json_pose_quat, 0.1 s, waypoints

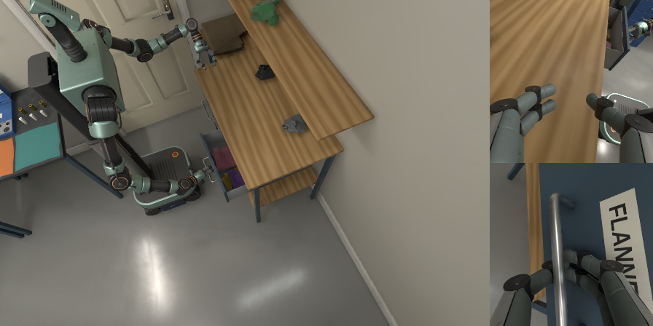R 382 -325 678, 73 45 -52, 59 -1 81, 0, tips 0 -11 144, 12 -4 142, -12 -7 140. L 578 218 911, 10 -72 -68, -96 -24 12, 39, tips 0 28 145, 12 -28 146, -12 -27 147. Base. Camera 413 -1068 2148, 10 43 -90, 94 -35 -6
{"right": {"position": [0.382, -0.325, 0.678], "rotation": [0.166, 0.544, 0.683, 0.458], "gripper": 0.000, "thumb": [0.000, -0.011, 0.144], "index": [0.012, -0.004, 0.142], "middle": [-0.012, -0.007, 0.140]}, "left": {"position": [0.578, 0.218, 0.911], "rotation": [0.286, 0.737, -0.546, 0.277], "gripper": 0.039, "thumb": [0.000, 0.028, 0.145], "index": [0.012, -0.028, 0.146], "middle": [-0.012, -0.027, 0.147]}, "base": [0.000, 0.000, 0.000]}

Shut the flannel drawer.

{"right": {"position": [0.413, -0.324, 0.682], "rotation": [0.163, 0.544, 0.686, 0.454], "thumb": [0.000, 0.007, 0.135], "index": [0.012, -0.011, 0.138], "middle": [-0.012, -0.010, 0.138]}, "left": {"rotation": [0.284, 0.735, -0.549, 0.279], "index": [0.012, -0.028, 0.147]}}
